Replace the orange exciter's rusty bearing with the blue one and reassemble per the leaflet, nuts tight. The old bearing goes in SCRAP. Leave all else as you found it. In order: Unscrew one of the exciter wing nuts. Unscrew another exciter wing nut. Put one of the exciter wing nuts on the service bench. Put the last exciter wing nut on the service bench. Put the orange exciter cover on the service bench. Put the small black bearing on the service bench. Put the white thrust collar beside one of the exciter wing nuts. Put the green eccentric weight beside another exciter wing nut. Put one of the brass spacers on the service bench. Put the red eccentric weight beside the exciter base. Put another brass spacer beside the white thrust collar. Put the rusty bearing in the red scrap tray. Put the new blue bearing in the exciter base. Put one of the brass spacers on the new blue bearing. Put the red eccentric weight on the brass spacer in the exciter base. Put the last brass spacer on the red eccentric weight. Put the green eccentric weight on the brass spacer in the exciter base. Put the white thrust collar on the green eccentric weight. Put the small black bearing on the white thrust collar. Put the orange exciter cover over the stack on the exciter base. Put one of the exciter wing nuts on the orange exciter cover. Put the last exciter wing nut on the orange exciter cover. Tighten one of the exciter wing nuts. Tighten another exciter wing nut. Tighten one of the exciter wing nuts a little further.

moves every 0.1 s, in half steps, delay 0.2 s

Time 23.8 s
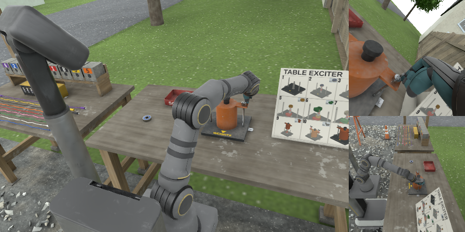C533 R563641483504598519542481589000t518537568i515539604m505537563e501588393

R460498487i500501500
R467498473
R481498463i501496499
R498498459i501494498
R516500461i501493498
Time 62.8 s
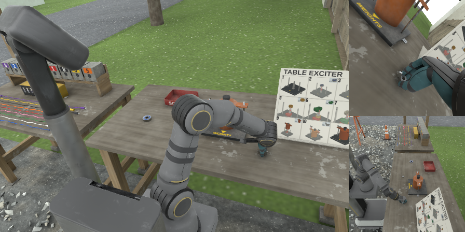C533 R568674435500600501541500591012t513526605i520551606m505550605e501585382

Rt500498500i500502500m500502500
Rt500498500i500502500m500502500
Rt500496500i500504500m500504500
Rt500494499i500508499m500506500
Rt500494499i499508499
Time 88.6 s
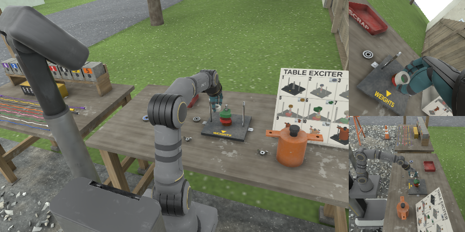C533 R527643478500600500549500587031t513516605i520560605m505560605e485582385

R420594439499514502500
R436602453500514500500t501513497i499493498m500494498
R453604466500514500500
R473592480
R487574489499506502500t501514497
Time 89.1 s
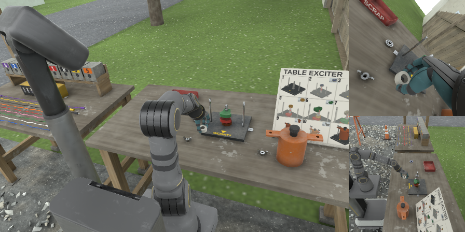C533 R510661465501600500557500582031t513516604i520560605m505560605e481580373

R497554497
R500536500
R500522500
hold
hold
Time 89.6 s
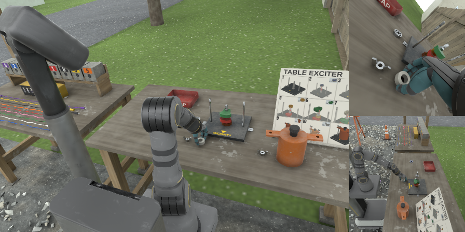C533 R508674463500600500560500580031t513516604i520560605m505560605e481580379

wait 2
Rt500507499i499497499m500497499
Rt500499500i500499500m500499500
Ri500501500m500501500
Rt500499500i500502500m500502500
Rt500499500i500503500m500503500
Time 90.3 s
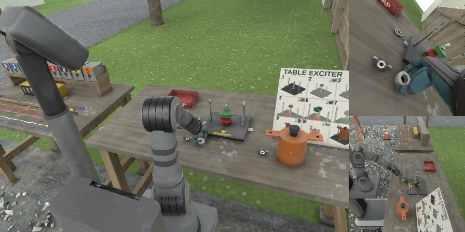C533 R508674463500600500560500580033t513514604i520561605m505560605e481580379

Rt500498500i500503500m500503500
Rt500495500i500505500m500507500
Rt500494500m500508500
R502500501t500495500m500507500
Rt500498500m500505500
R502488501t500496500i500506500m500508500
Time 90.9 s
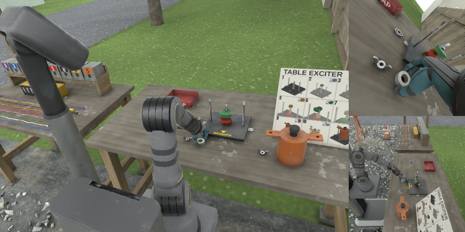C533 R508675463500600500560500580045t513510604i520567605m505568605e481580379

R501468503t500491500i500511500m500513500
R501438509500498500500t500491500i500511500
R500410517500494500500i500507500m500504500
R502392529500490500500m500499500
R512382538500488500500
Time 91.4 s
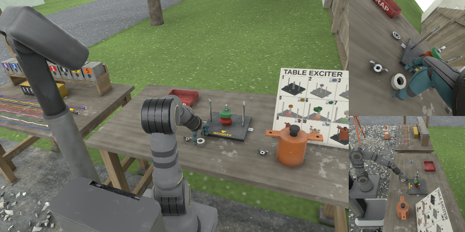C533 R508669464500600500560500580067t513500605i520578605m505582605e481580377

R526382550500488500500
R543390558500488500500
R561404565500486500500
R577418569500486500500
R594440569500486500500
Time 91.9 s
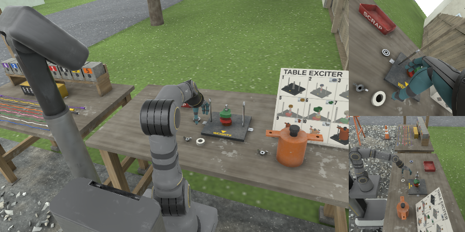C533 R512645473500600500554500584069t513499604i520580605m505580605e481580375

R604462566500488500500
R609490552503488499500
R602516535503490499500
R584544516503490499500
R555566501
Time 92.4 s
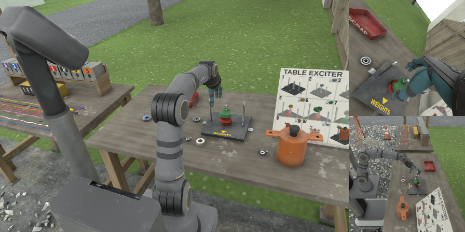C533 R531636486500600499546501589069t513499604i520580605m505580605e487583390

R530576494
R513574494
R503560497
R503548499
R500532500
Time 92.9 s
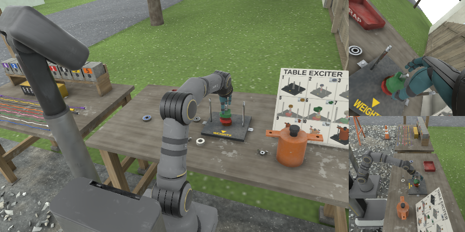C533 R540649486500600500543500590069t513499604i520580605m505580605e492587396

hold
R500506500
hold
hold
hold
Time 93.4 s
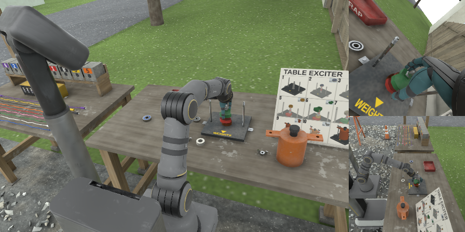C533 R540655486500600500543500590069t513499604i520580605m505580605e493587397

Rt500505500i500494500m500494500
hold
Rt500505500i500494500m500495500
Rt500505500i500494500m500495500
Rt500505500i500494500m500495500
Rt500505500i500494500m500495500
Rt500499500i499500500m500495500
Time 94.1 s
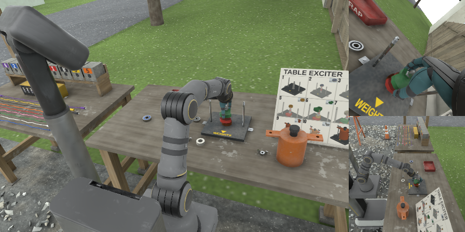C533 R540655486500600500543500590056t513504604i520572605m505574605e493587397

Rt500509500i499496500m500497500
Rt501519499i499491500m500493499
Rt501527496i499487499m500489498
hold
Ri499486498m500487497
R502494501
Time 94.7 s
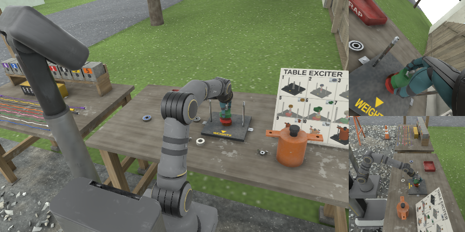C533 R540654486500600500543500590050t513508605i520570605m505570605e493587397

R502484501
R502468501
R500452500
R500438500
R501426498
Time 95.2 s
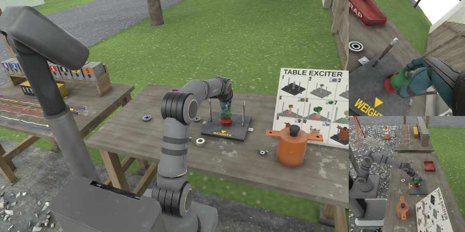C533 R541653486500600500543500590049t512508605i520569605m506570605e492587396

R504428489
R510446472
R517474447
R524502422
R530526400
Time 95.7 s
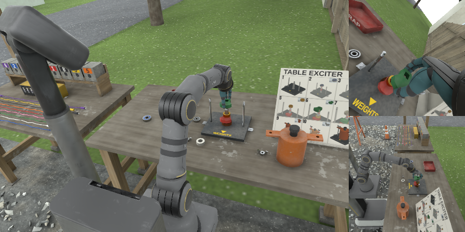C533 R541640485500600500543500590049t512508605i520569605m506570605e491586394

R532542388
R534554385
R533564386
R531574392t502526495
R530582396498498499500
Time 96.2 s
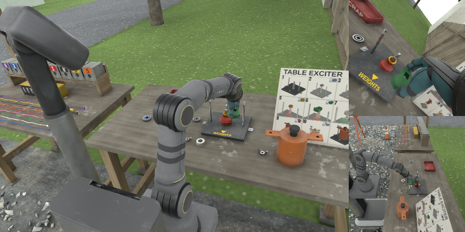C533 R547645466500600500543499590049t512508605i520569605m506570605e489581382

R527588410
R522592427
R516586450
R510574472
R505556487
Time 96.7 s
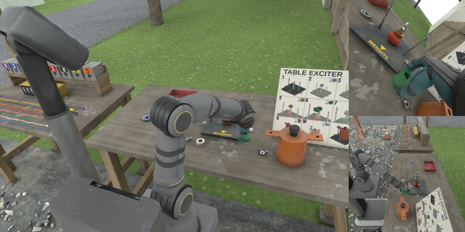C533 R552662446500600500542500591049t512508605i520569605m506570605e489581377

R501542496
R500526500
R500514500
hold
hold
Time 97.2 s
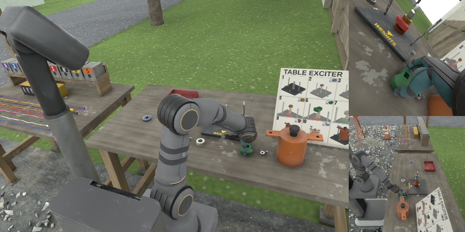C533 R553674442501600500542500591049t513508605i520569605m506570605e493582380

hold
Rt502519497i500490499m499491498
Rt501507500i500497500m500497500
Rt500499500i500501500m500501500
Rt500499500i500501500m500501500
Rt500499500i500502500m500502500
Rt500498500i500502500m500502500
Rt500494500i500505500m500505500
Rt500496500m500505500
Rt500498500m500503500
